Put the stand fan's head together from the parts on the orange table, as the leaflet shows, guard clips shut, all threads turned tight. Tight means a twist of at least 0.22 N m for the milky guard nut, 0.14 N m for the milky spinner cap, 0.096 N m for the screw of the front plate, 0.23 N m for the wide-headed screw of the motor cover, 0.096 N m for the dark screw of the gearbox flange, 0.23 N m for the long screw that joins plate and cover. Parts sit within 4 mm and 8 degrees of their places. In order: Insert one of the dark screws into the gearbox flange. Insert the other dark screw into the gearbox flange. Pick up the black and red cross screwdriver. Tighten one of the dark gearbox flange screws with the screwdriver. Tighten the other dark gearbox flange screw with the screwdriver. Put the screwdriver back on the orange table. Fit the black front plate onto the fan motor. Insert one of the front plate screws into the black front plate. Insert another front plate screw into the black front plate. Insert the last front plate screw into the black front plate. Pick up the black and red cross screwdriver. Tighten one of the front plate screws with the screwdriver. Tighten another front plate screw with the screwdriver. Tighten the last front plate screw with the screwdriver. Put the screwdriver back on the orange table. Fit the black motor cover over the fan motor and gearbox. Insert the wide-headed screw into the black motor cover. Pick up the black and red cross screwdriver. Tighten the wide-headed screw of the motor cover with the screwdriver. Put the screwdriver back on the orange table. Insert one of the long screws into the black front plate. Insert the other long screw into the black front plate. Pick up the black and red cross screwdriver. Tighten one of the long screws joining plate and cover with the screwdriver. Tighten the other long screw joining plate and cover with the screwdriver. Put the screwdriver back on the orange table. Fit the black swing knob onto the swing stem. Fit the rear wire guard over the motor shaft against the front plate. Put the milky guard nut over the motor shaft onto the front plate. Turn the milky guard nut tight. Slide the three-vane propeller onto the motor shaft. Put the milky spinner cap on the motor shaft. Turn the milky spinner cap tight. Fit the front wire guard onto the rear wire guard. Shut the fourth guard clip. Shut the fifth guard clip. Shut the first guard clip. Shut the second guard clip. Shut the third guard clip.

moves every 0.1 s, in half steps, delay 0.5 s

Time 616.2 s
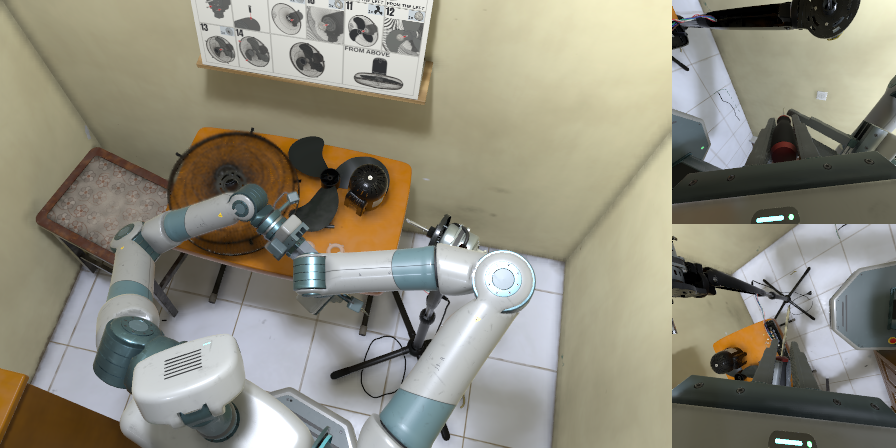C564 R492831366520596521431529434023e561749340 L488828370571534439542409498030e365844402

hold
R500498496
hold
hold
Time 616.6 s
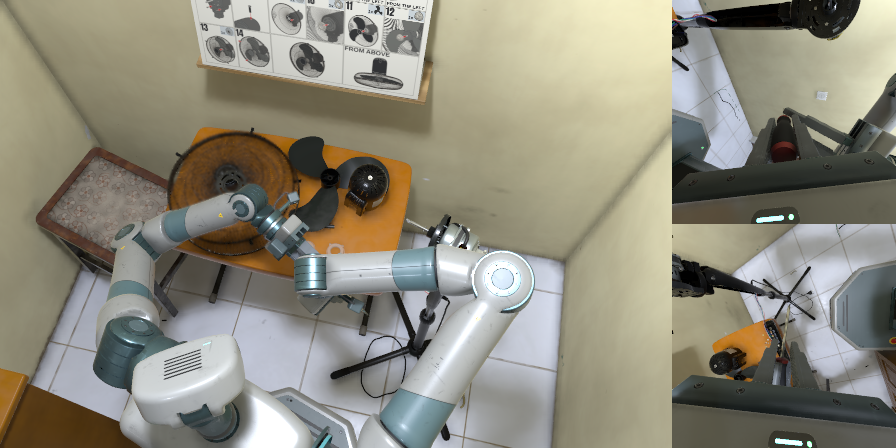C564 R492831367520596521431529434023e561749340 L488828370571534439542409498030e365844402

hold
L501498498500500500516
hold
hold
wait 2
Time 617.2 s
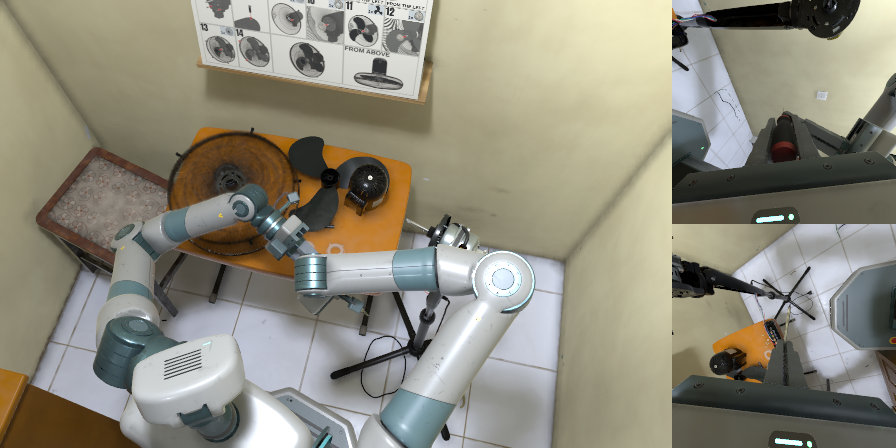C564 R493831367520596521430529434004e561749340 L488828370571534439542409498030e365844402

hold
L472486522
L443472547
L417460569
L407454574
L406452576
R502502501503506502500 L411454572
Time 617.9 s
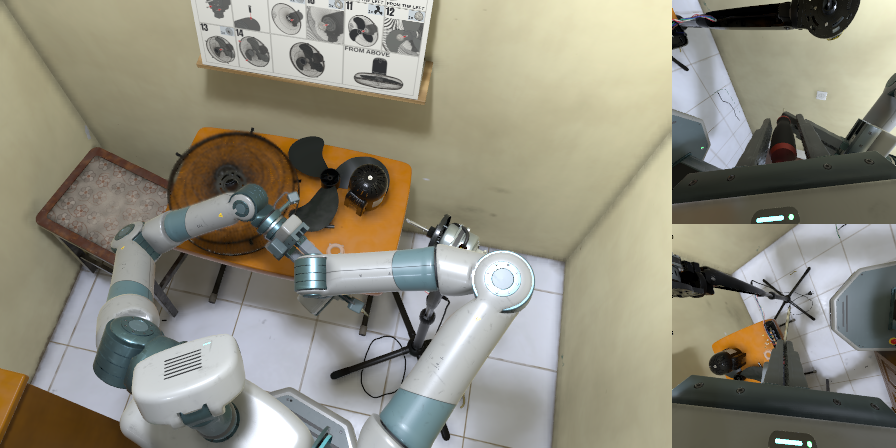C564 R493831366520596521431529434004e561749340 L488828370571534439541409498046e364843402

R508524521517532515500 L435466551
R516548546531562529500
R523566561540588542500
R528574569544600551500
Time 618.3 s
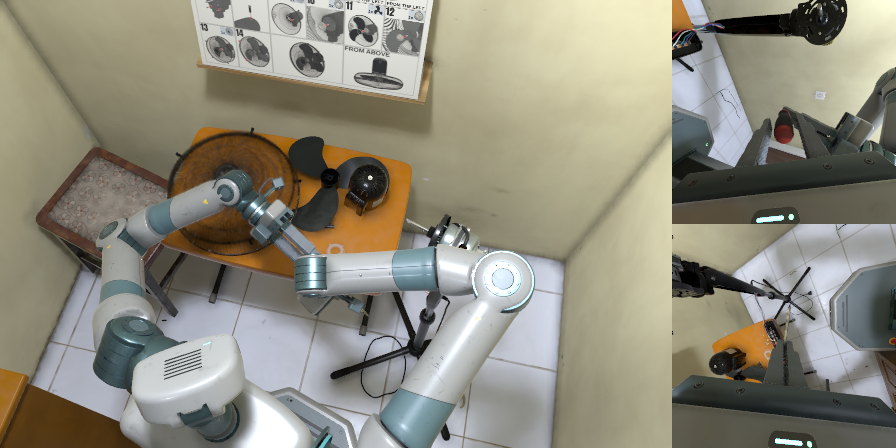C564 R492831366520596521431529434004e561749340 L476823381572534439542409498046e353837402

R527574571542606554500 L501498498
R527570571541610556500
R525568570538612559500
R528564569536614560500
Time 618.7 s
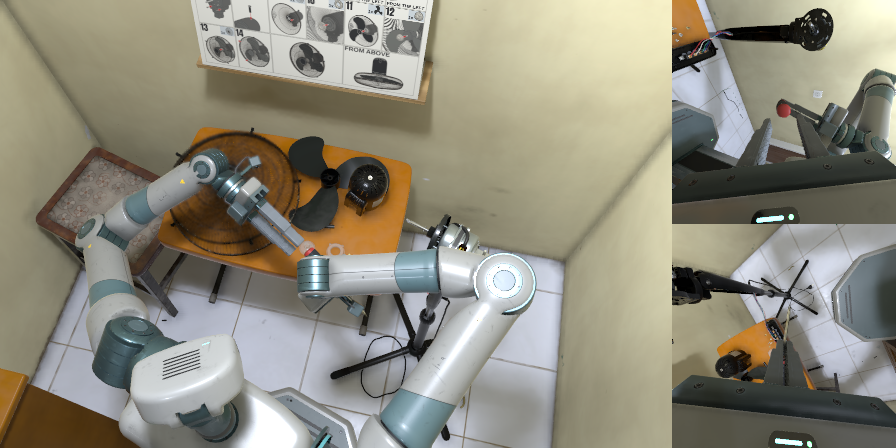C564 R494836371517595526417528452004e566757338 L465818389572534439541409498046e347833402

R529560567534616563500
R530556566531618564500
R528552565530620566500
R528548565528620565500
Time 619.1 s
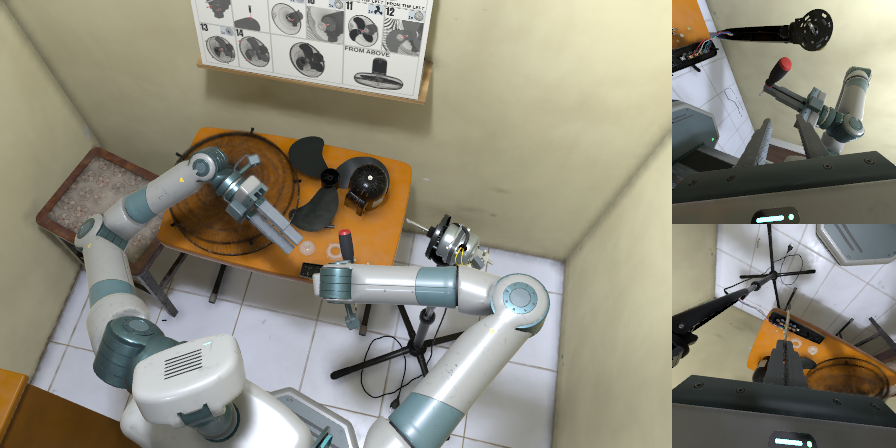C564 R498847382509591540401506510004e574777334 L465818389571534439542409498046e347833402

R526542564525620565500
R526536564522622563500
R525530563520622562500
R524524560517622560500
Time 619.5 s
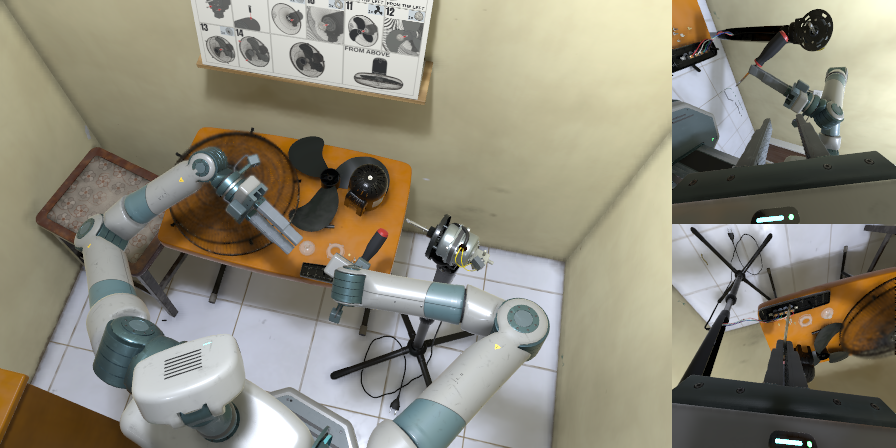C564 R502857393508586550430469564004e576799330 L465818389571534439542409498046e347833402

R521520558514622556500e441560527
R520516555513622555500e446512544
R518510551510622551500e455474557
R517506548508622547500e459452562
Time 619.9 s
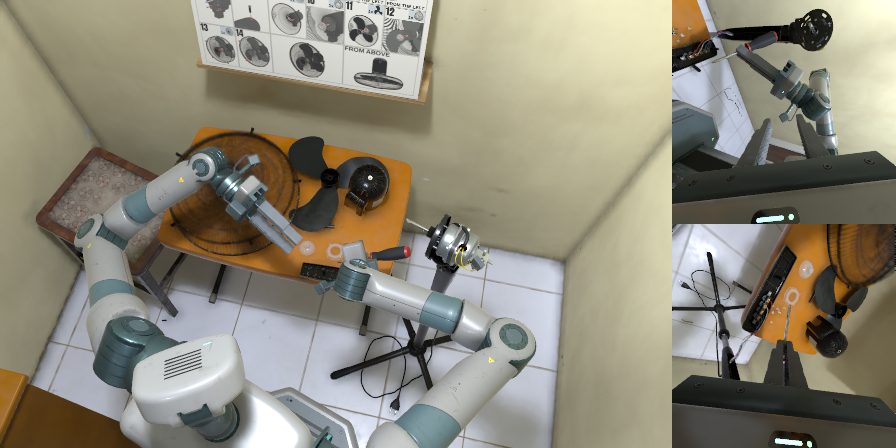C564 R506864404513583554496446584004e571817328 L465818389571534439542409498046e347833402

R514504542506620544500e455446564
R513500536503620540500e447454562
R510498532500618533500e442458558
R509498527498612529500e441466553
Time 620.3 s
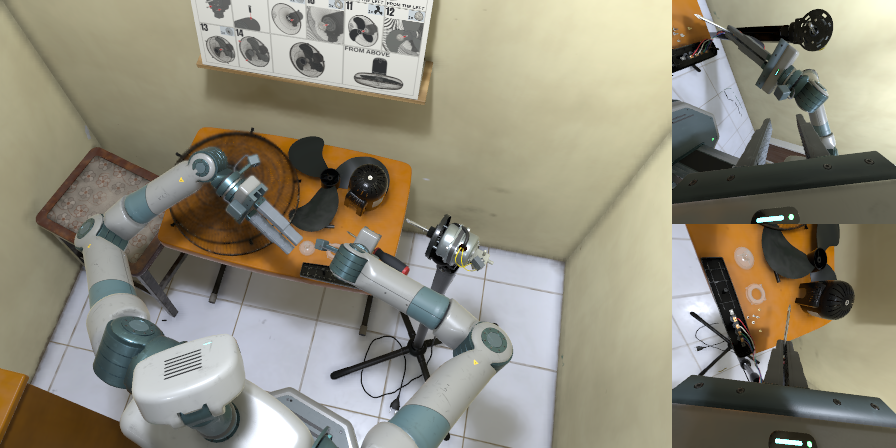C564 R510868413522585549563450559004e563823333 L465818389571534439542409498046e347833402

R506496518499582521500e457472539
hold
R502496501
hold
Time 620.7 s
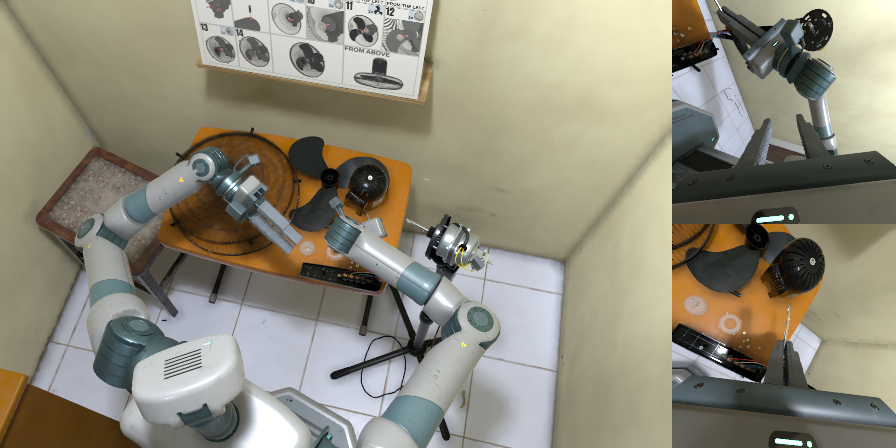C564 R512869420529590534595468503004e555815343 L465818389571534439542409498046e347833402

hold
hold
hold
Re488528497
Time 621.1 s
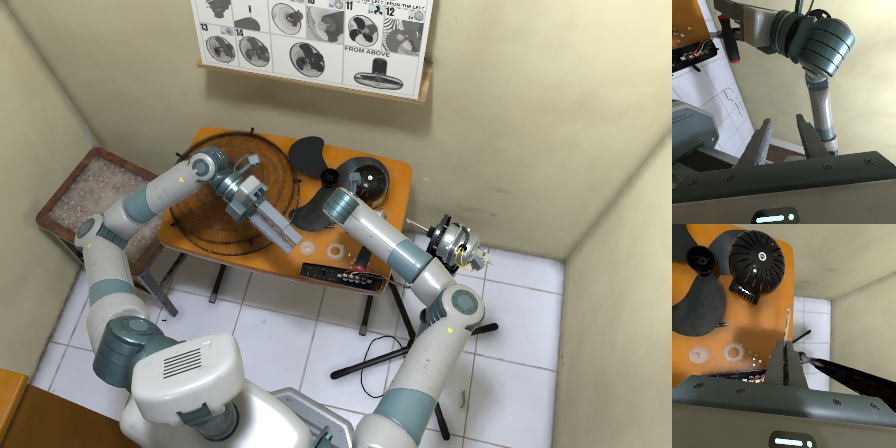C564 R513869423530593521590479463004e550812347 L465818390571534439542409498046e347833402

Re476554492
Re465576488
Re456582487
Re452582486
R502498497e446580488
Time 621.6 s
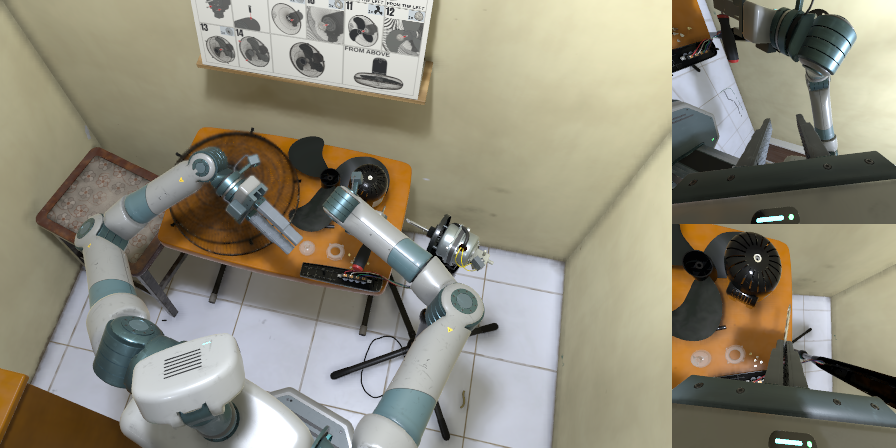C564 R513869423530593520590479462004e550813347 L465818389571534439541409498046e347833402

Re442576487
R502498497e439568488
Re451550491
hold
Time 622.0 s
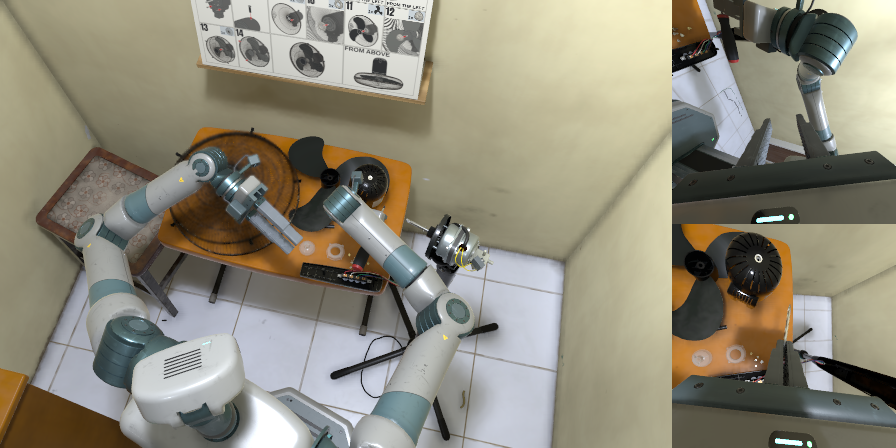C564 R513869424530593520590479462004e545825345 L465818389571534439542409498046e347833402

hold
hold
hold
hold
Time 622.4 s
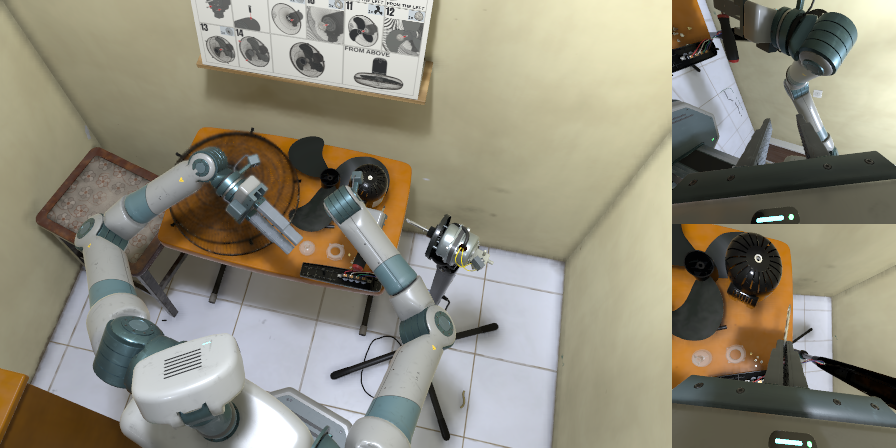C564 R513869423530593520590479462004e536836343 L465818389571534439542409498046e347833402

R508514514500506500500e505480510
R516532531500510500500e512464519
R524546545500514500500e513450525
R527550552499514502500e508446529
R528552553501512503500e505444529
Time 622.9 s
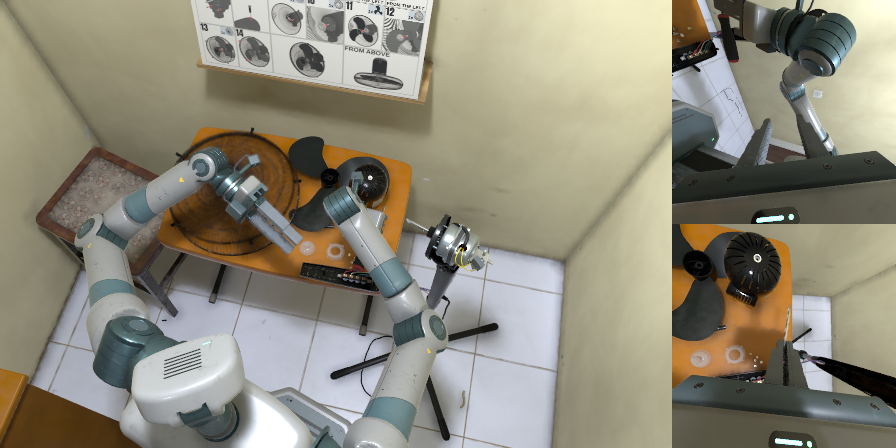C564 R513869423530593521590479462004e535838343 L465818389571534439542409498046e347833402

R529554549502510501500e504446528
R532560536502500501500e509462515
R533564523502490501500e513486501
R535568512502480501500
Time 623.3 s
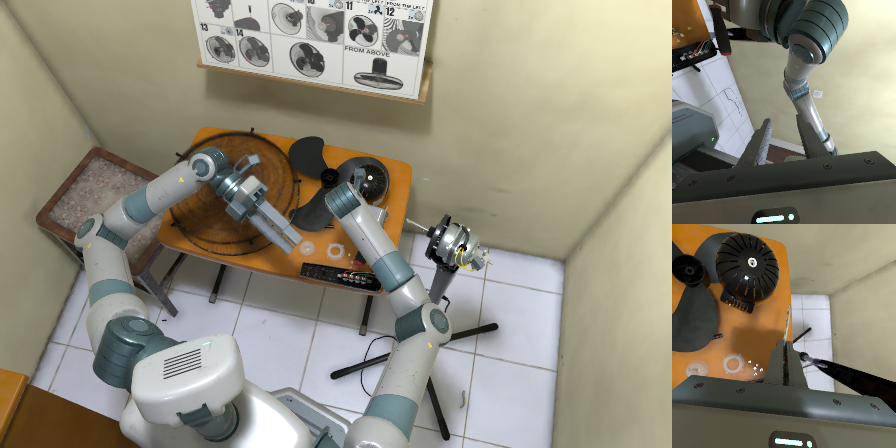C564 R515875430532593518588478457004e536831346 L465818390571534439542409498046e347833402

R535566505502476501500
R532560498502472501500
R528554494500472500500
R520544491500478500500
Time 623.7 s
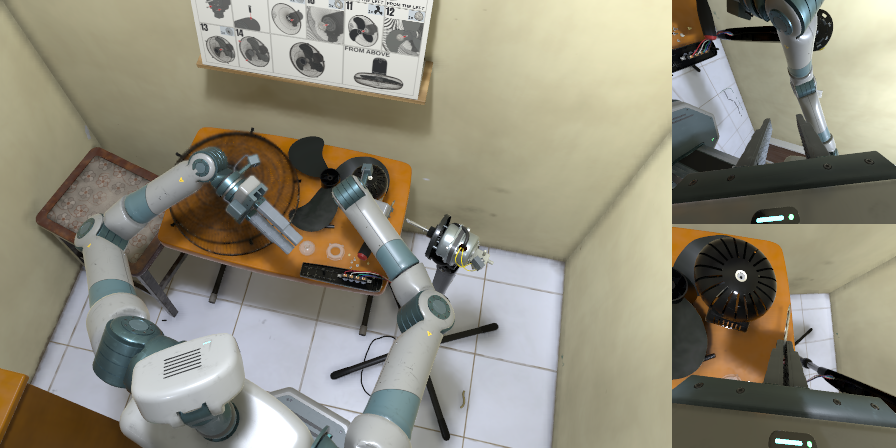C564 R520885436532593517587478455004e538825349 L465818390571534439541409498046e347833402

R511532493
R505518496
hold
hold
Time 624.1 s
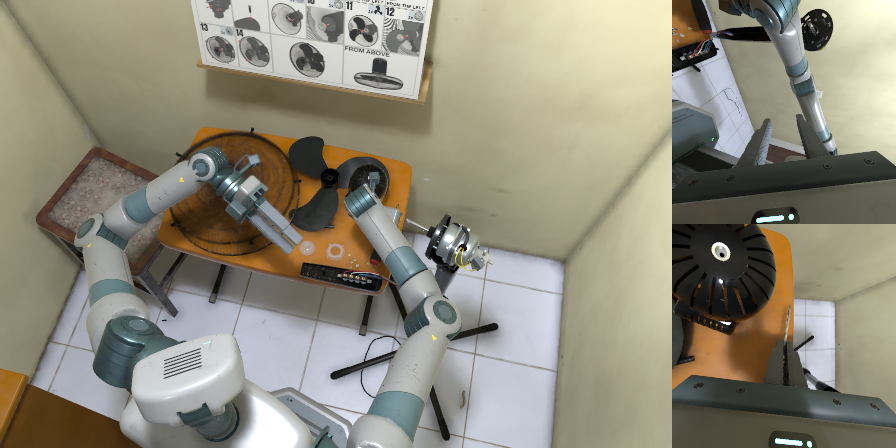C564 R525895437529593522592479467004e542828345 L465818389571534439542409498046e347833402

hold
hold
R499500497
R499502497
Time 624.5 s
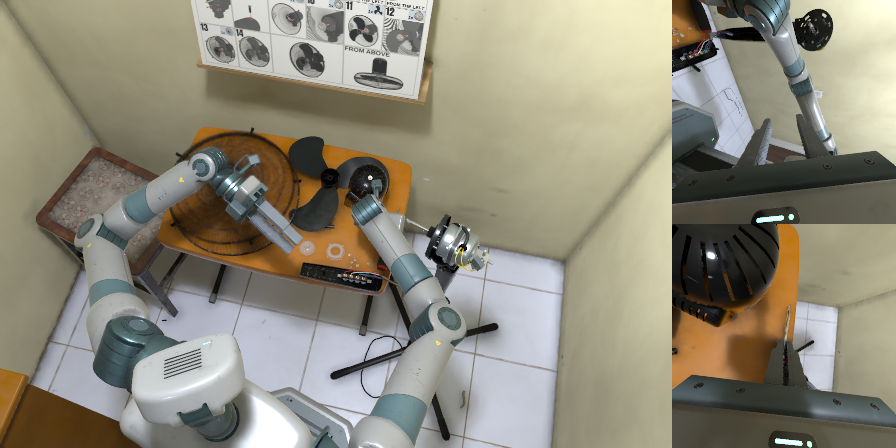C564 R527899437528593524594479472004e543830343 L465818389571534439542409498046e347833402

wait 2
R502500497500500500510
R502498497502500501508
hold
R501494498
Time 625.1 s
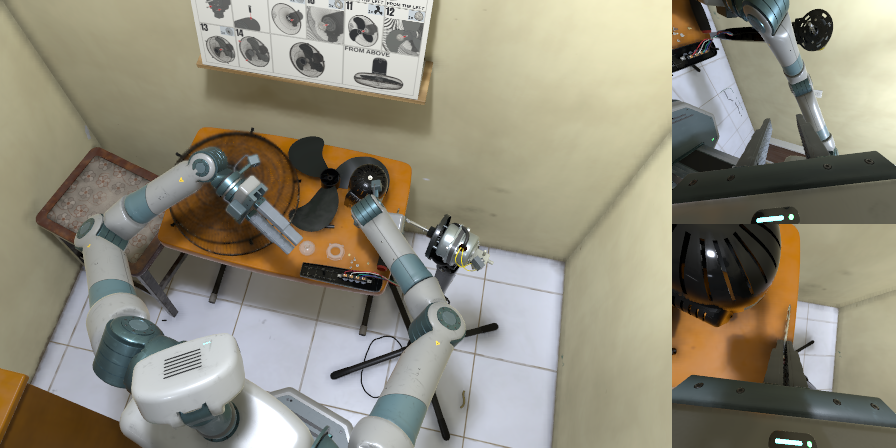C564 R527900437528593524594479473004e543830343 L465818389571534439542409498046e347833402

hold
R499496497500500500500
hold
hold
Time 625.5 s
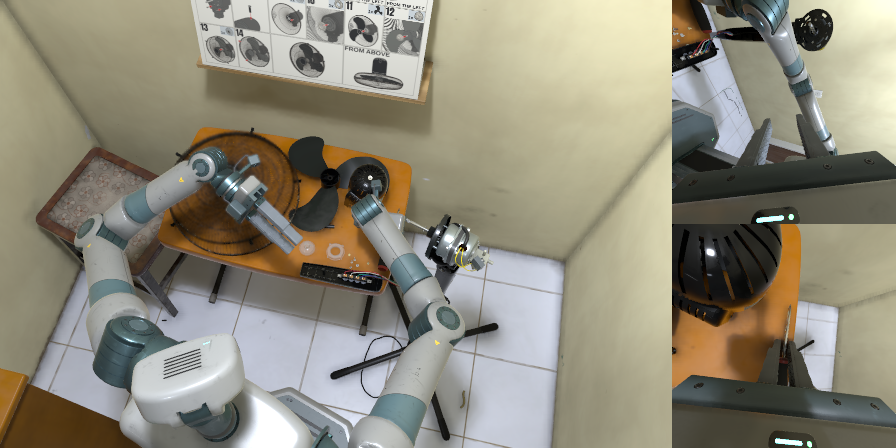C564 R527900437528593523594479473012e543830343 L465818390571534439542409498046e347833402

hold
R494478494
R485458490500504500507
R472438492500512500500
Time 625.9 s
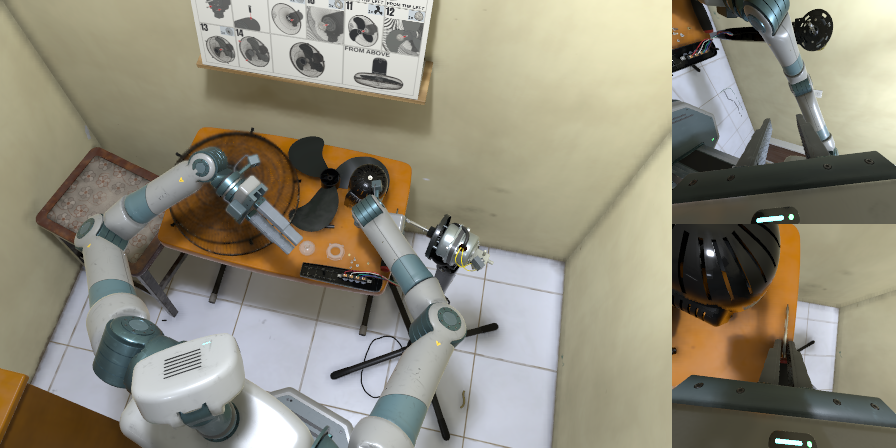C564 R527900437528593524594479473012e543830343 L465818389571534439541409498046e347833402

R462430497500522500511
R453426504500530500500
R448422503502534501532e456458543
R433416494510532504500e482448533
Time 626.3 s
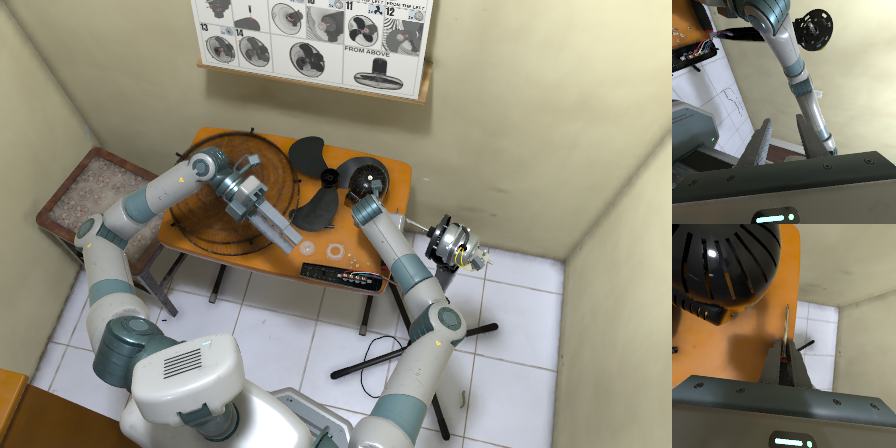C564 R526897436528593524594479473018e544829343 L465818389571534439542409498046e347833402

R419406482521526508540e504456519
R411394466528522520540e537456502
R414382453529518532536e553468486
R435368445519520545500e563470478
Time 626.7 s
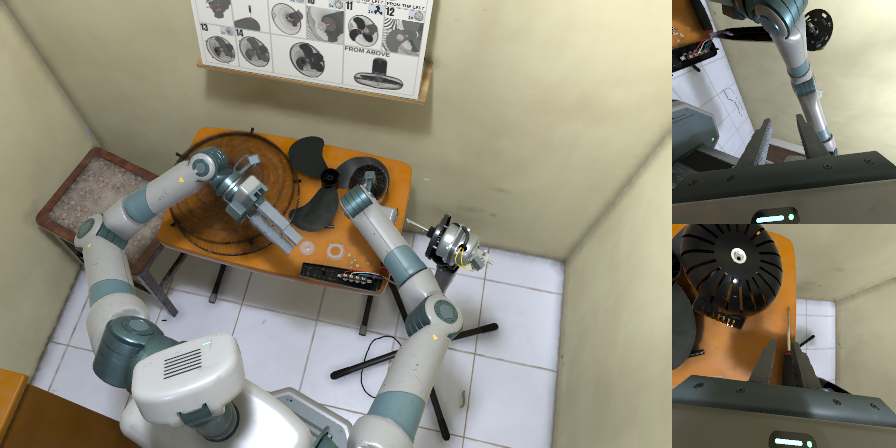C564 R519887436530593520589479460059e539825348 L465818389571534439541409498046e347833402

R459358441506520555500
R489356441487522558500e561452482
R510362447475520555500e562424487
R513398461477514540500e546428494
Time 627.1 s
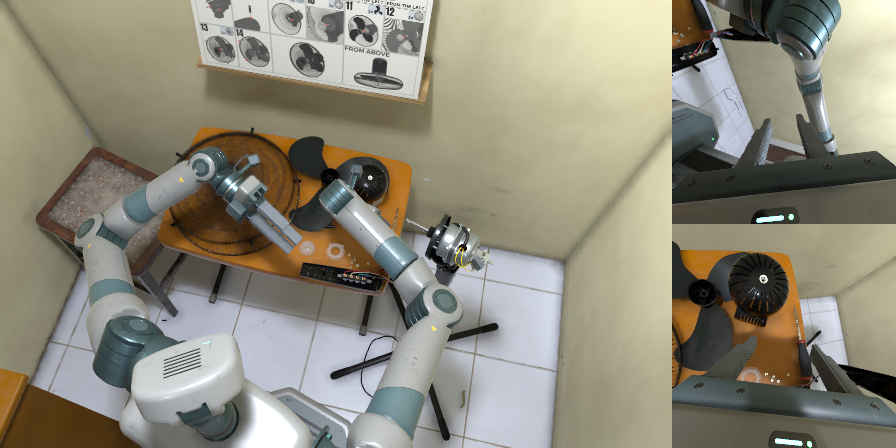C564 R506871433526592528584492446127e543818349 L465818389571534439541409498046e347833402

R510440476485508524500
R503474488493504512500
R501490494
hold
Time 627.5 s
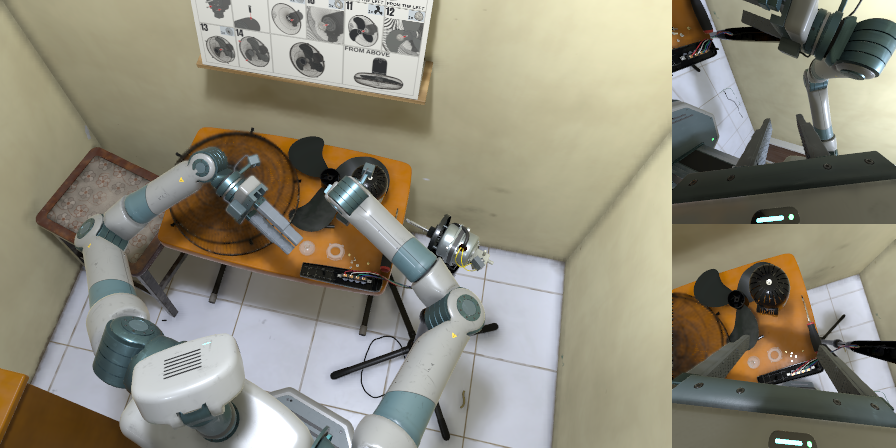C564 R502850424502597525576515437127e553811346 L466818389571534439541409498046e347833402

hold
hold
Re512470500
Re522444499
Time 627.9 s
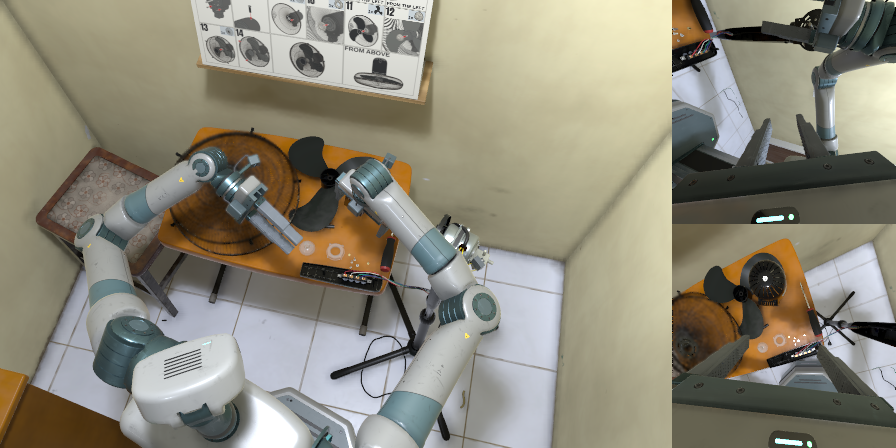C564 R503843422492598519572519433127e557805345 L465818389571534439541409498046e347833402

Re527422498
Re525414497
Re524404496
Re519404496
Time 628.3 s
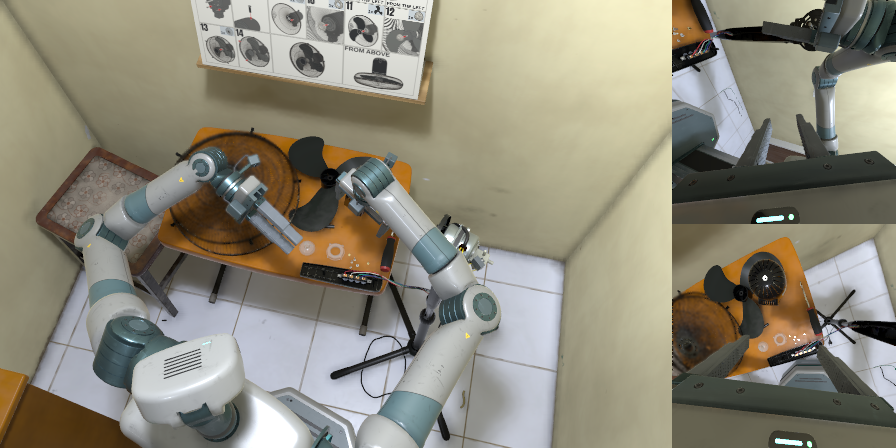C564 R503842422492598519572519433127e557805345 L465818389571534439542409498046e347833402

Re511404497 Le507508504
Re503404499
R499496497e494402501
Re491404499
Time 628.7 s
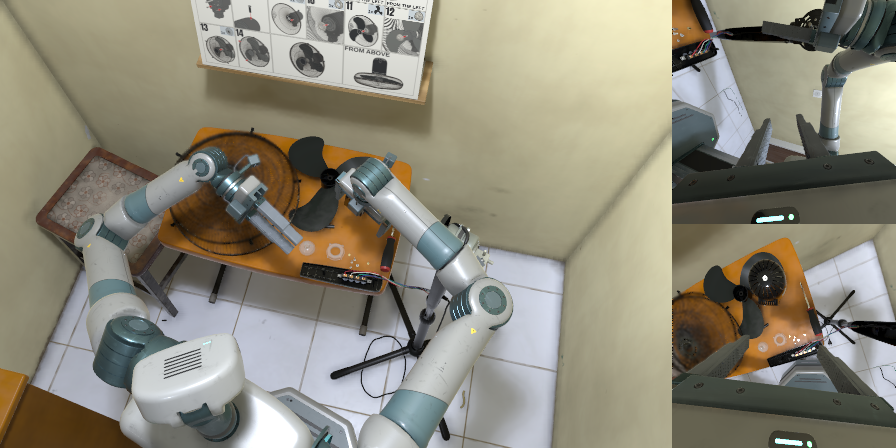C564 R503842422492598519572519433127e562791345 L465818389571534439541409498046e347832402

Re486410500
R502498497e485432502
hold
hold
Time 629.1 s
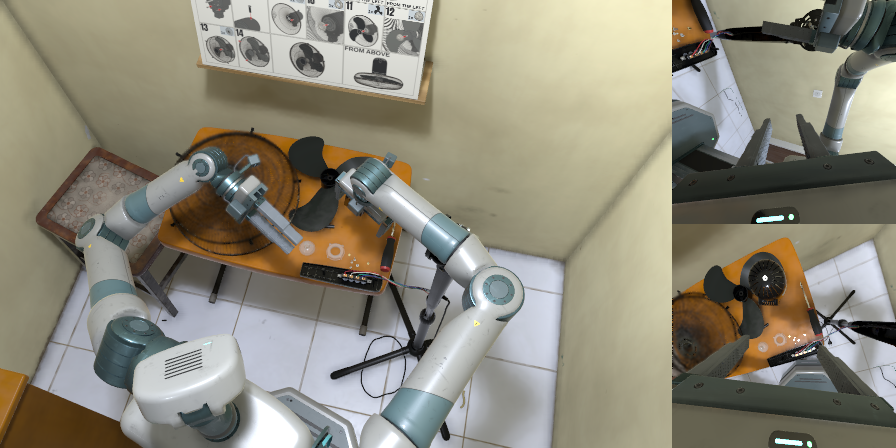C564 R503842422492598519572519433127e563776344 L465818390571534439541409498046e347833402

hold
hold
hold
B503501503
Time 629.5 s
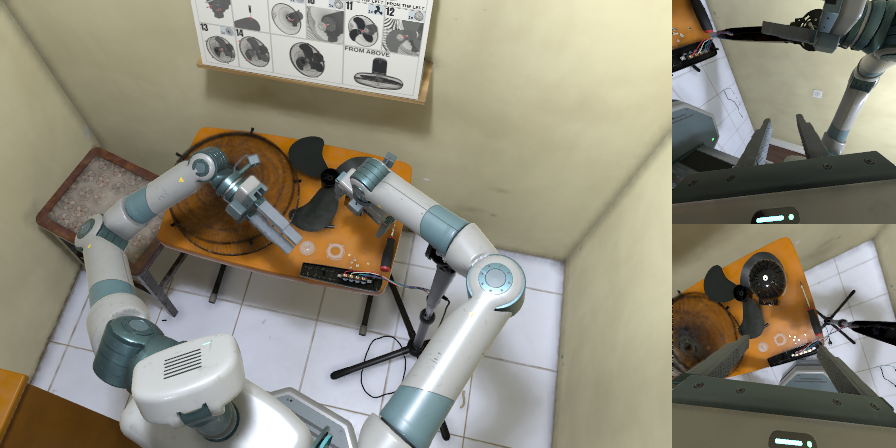C564 R503842422492598519572519433127e562763344 L465818389571534439541409498046e347833402

B512503512
B525505526
B536508537
B541510542
B540510540
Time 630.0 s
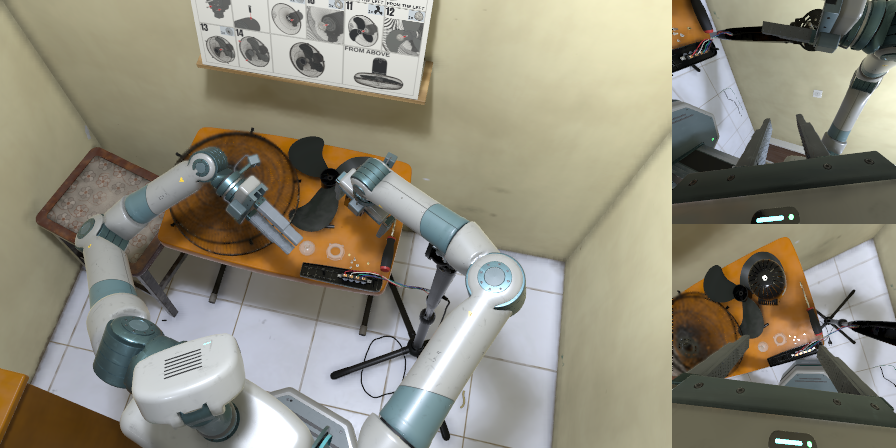C564 R502842422492598519572519433127e561763344 L465818390572534439542409498046e347833402

B532508533
B520505521
hold
hold
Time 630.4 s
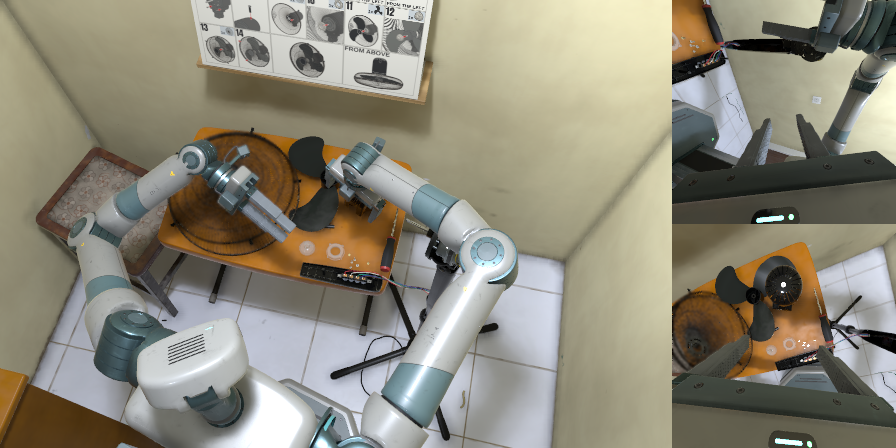C564 R494843438490598518577519439127e558763370 L459818403576534445542409502046e339833406

hold
hold
hold
hold
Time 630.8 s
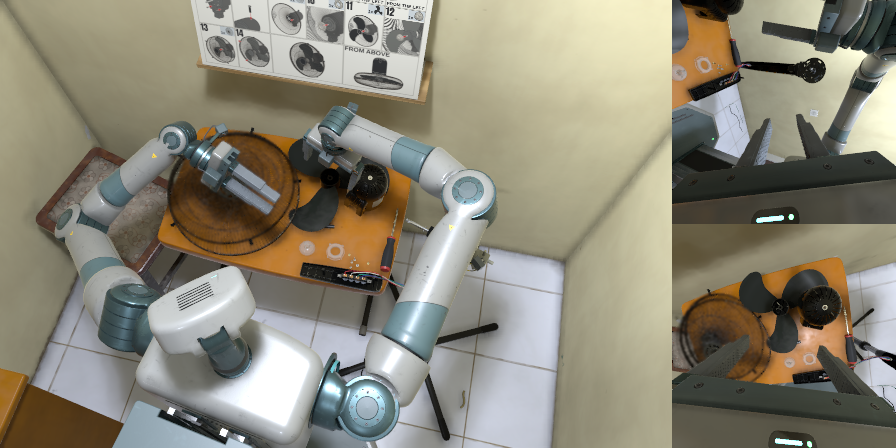C564 R483843455489598517582518446127e554762387 L451818417581534451541409505046e333833409

hold
hold
hold
hold
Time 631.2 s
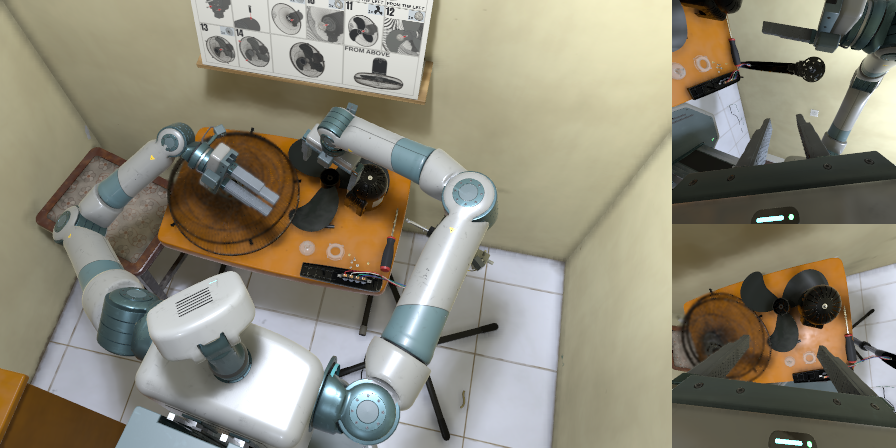C564 R483842453489598517582519446127e554763386 L452818415581534452541409505046e333833408

hold
R550516507499504497500
R600534518499506497500
R642548525499510497500
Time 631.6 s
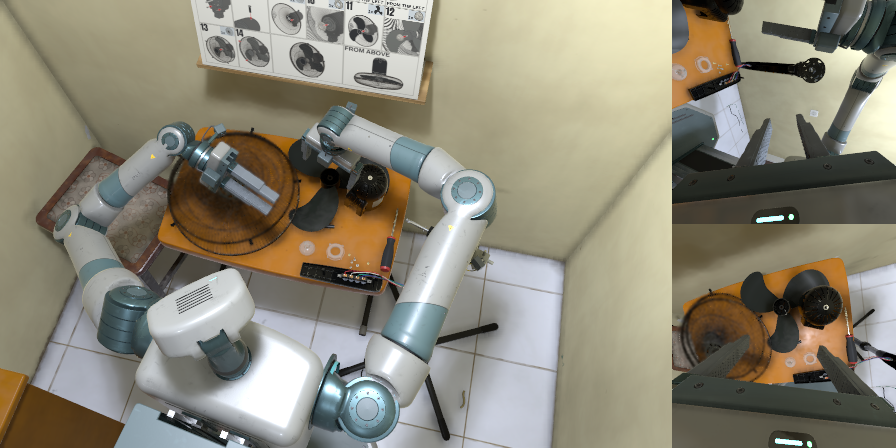C564 R483842454489598517582519446127e554763386 L452818416581534451541409505046e333833409

R651556526499510497500
R622568524499510497500
R583576521
R543562515
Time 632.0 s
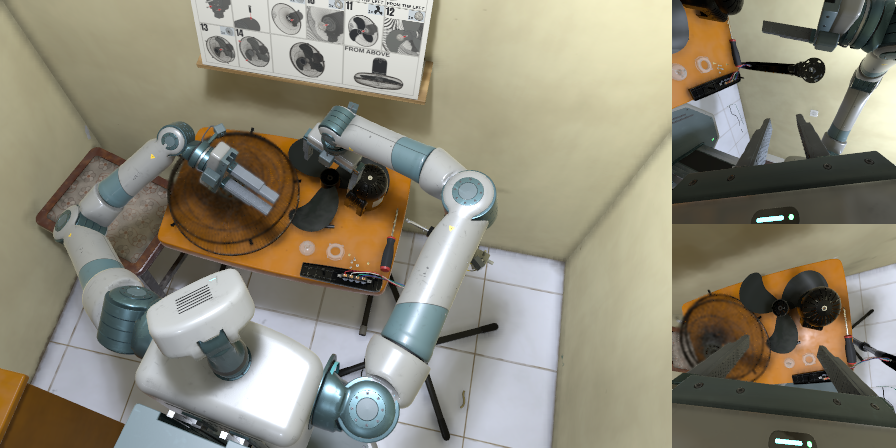C564 R488844455490598517581518444127e556764385 L451818416581534451541409505046e333833409

hold
R509514501
hold
hold
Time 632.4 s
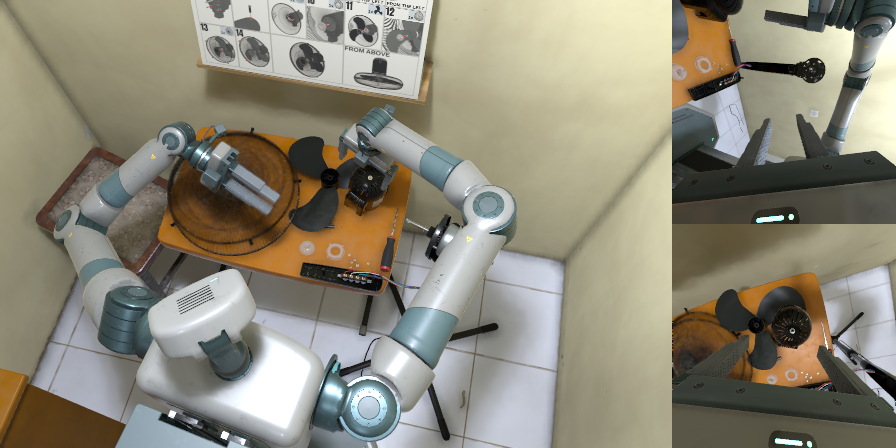C564 R509855459492598517578517440127e565771381 L452818416581534452541409505046e333833409

R501498498
Re492494505
Re486472508
Re479446508
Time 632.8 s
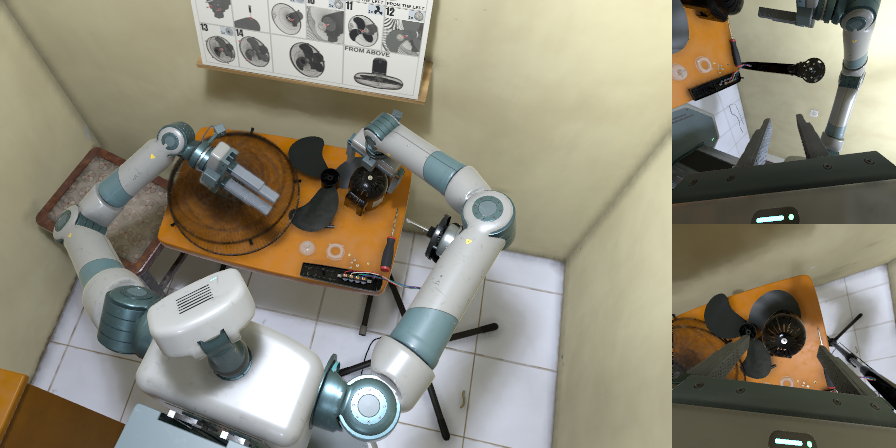C564 R511859460493598517578516440127e565774381 L452818416581534451541409505046e333833408

Re473434509
R499498497e465428511
Re460428511
Re453426511
Re450432511
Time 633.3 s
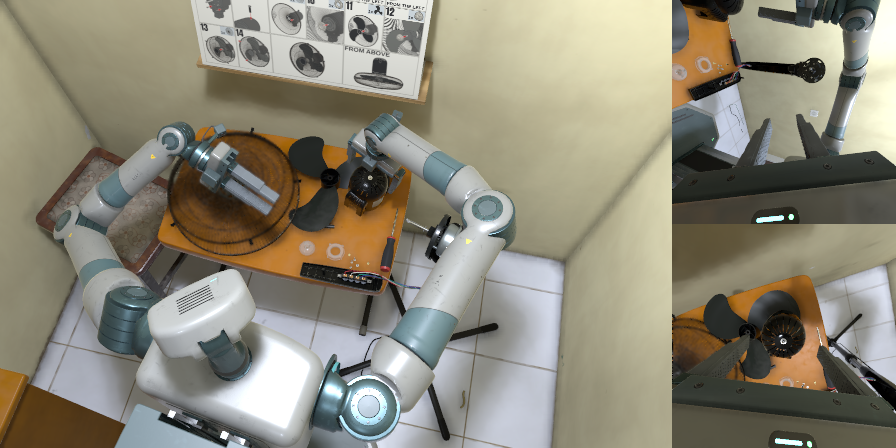C564 R511860461493598517578516440127e564771382 L452818416581534451541409505046e333833409

R502496497e448438512
Re446442511
Re444448510
hold
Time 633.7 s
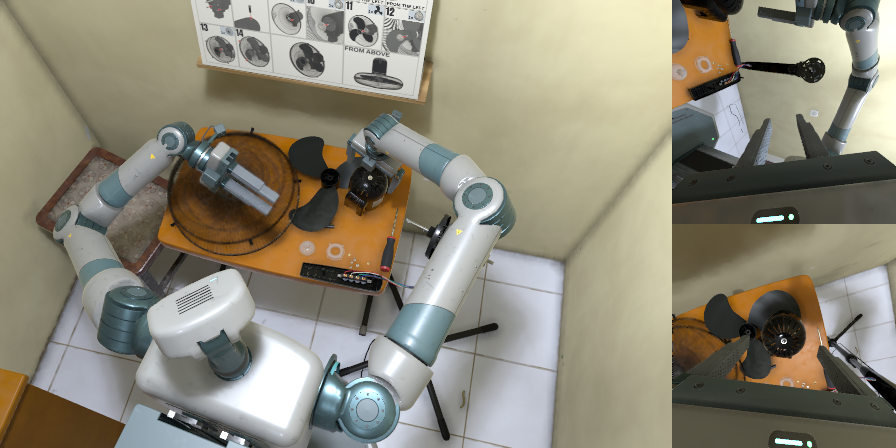C564 R511860461493598517578516440127e558759383 L452818416581534451541409505046e333833408

hold
hold
hold
hold
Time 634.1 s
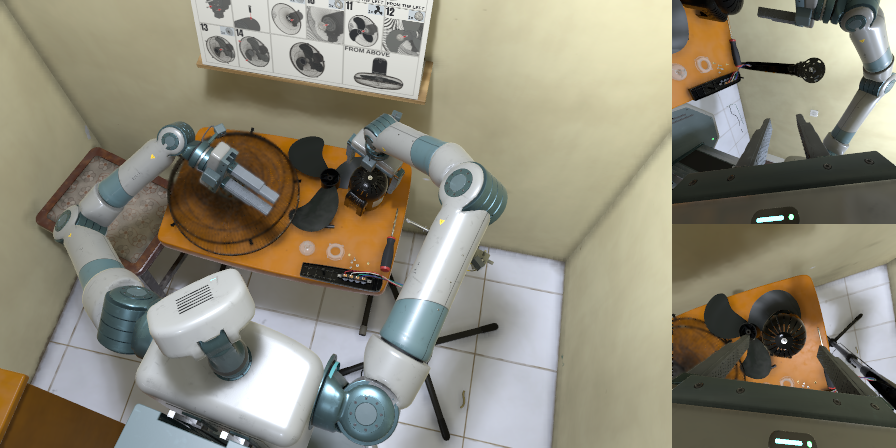C564 R511860460493598517578516440127e550748384 L452818416581534451541409505046e333833408

R501498498
hold
R501502498
R499520502
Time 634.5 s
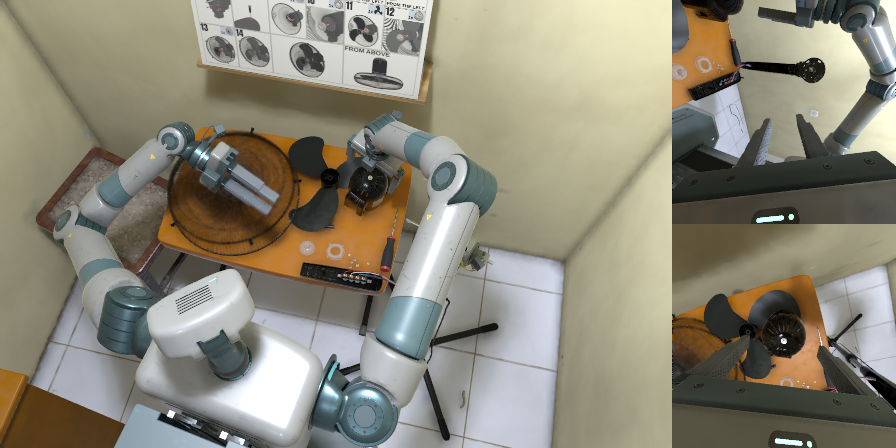C564 R511859460493598517578516440127e548746385 L452818416581534451541409505046e333833409

R496542507e504552517
R495562508e512576519
R495570511e514588518
R495572511e513592517
R495572511502500501500e509590515
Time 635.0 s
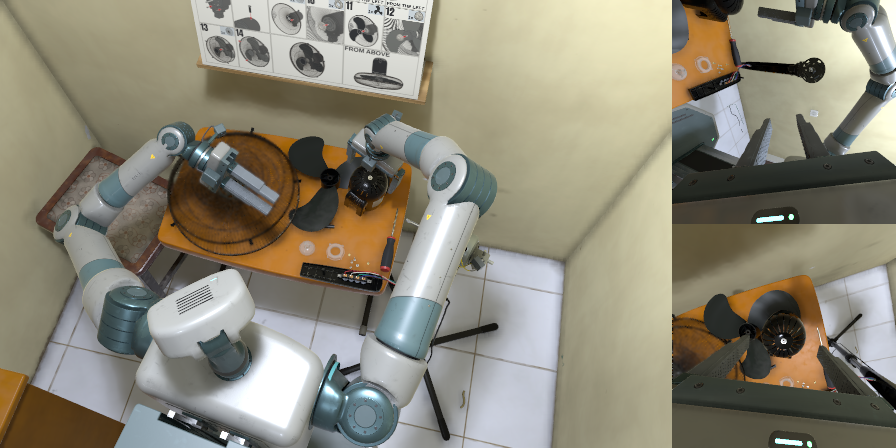C564 R511860461493598517578516440127e547746385 L452818416581534451541409505046e333833409

R495572511e509592513
R495574511e505594510
R495574511e505598508
R495570508e499594509
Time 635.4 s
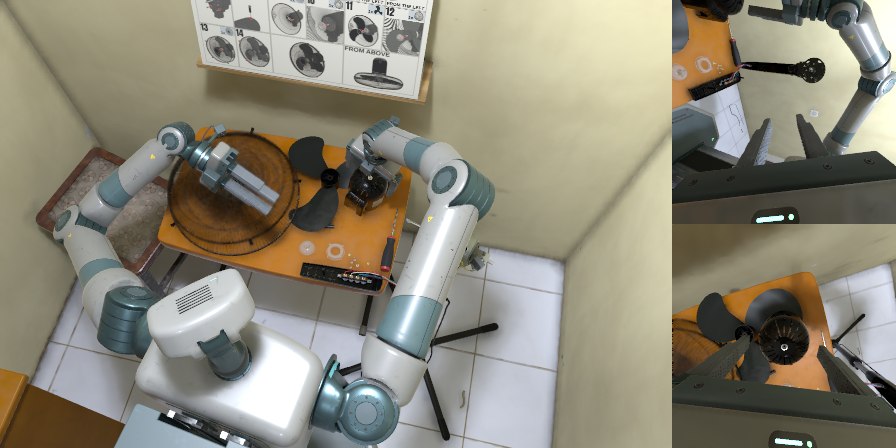C564 R510870463493598517578516440127e549758388 L452818416581534451541409505046e333833409

R497550505e497566505
R499528502e498542503
hold
hold
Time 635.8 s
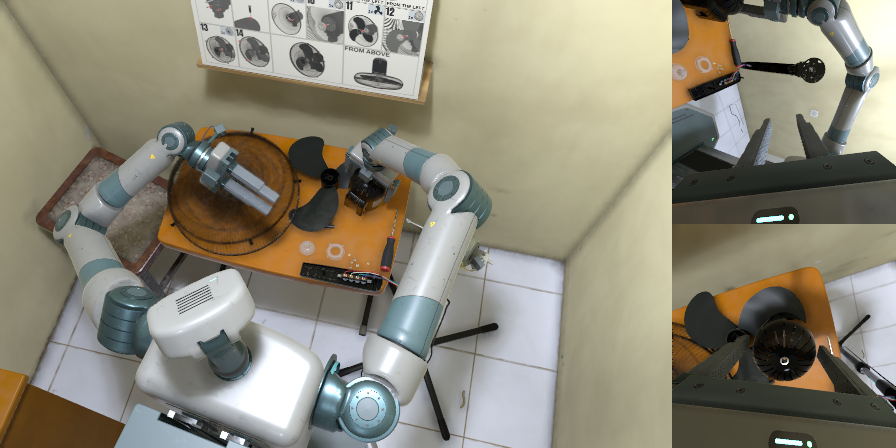C564 R509882465492598517578517440127e550772390 L452818416581534452541409505046e333833409

hold
hold
R501496498500500500494
hold
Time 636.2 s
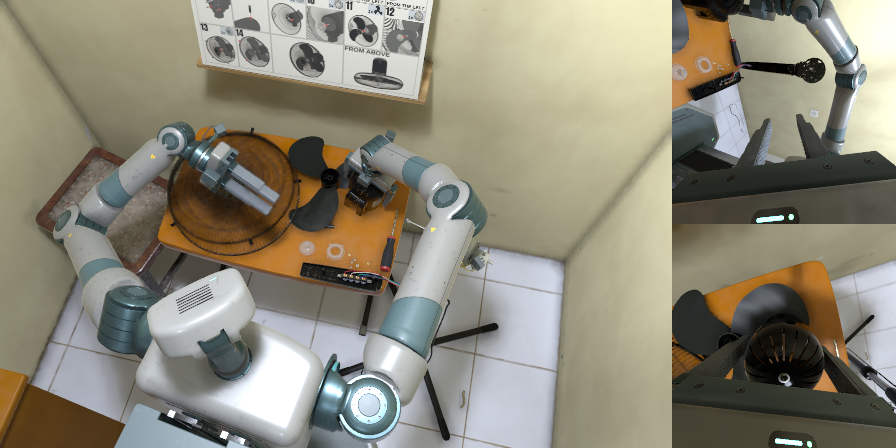C564 R509889466492598517578517440127e551779390 L452818416581534451541409505046e333833408

hold
R499498497500500500494
hold
R501498498500500500494
R501498498
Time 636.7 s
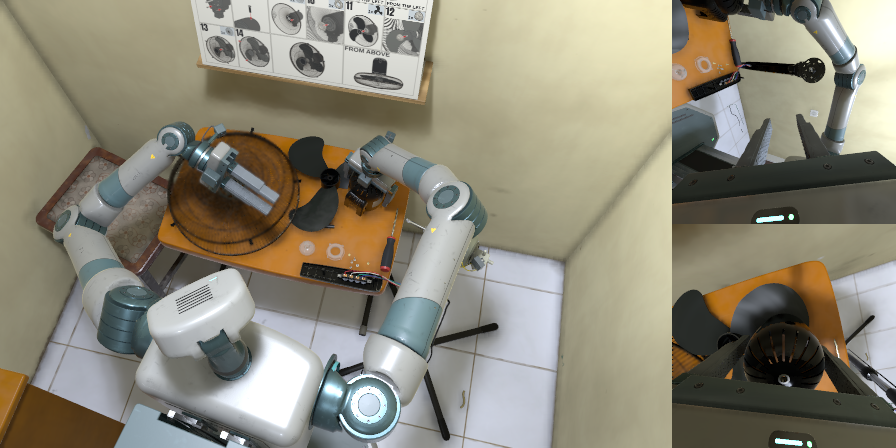C564 R509889466492598517578517440121e551780390 L452818416581534451541409505046e333833408

R501498498502500501494
hold
hold
hold
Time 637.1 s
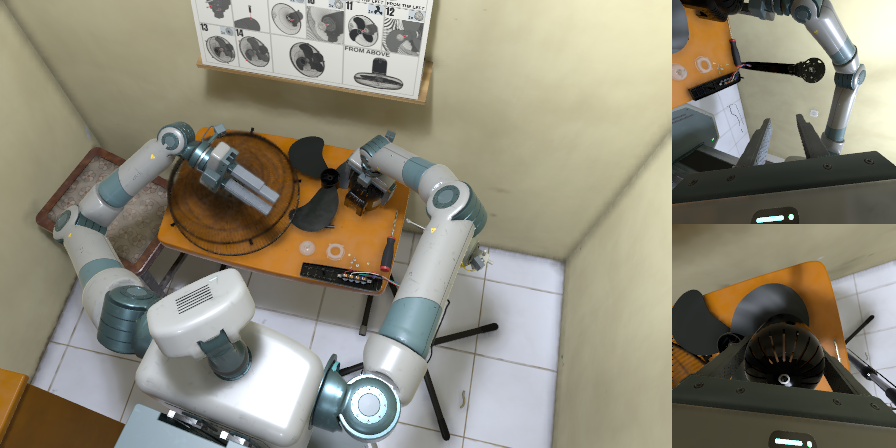C564 R509889466492598517578517440109e550780390 L452818416581534451541409505046e333833408

hold
R500478496 L544486490493494522495
R503456492 L586474479487488544491e589460588
R506430487 L627464471484480560500e636434622
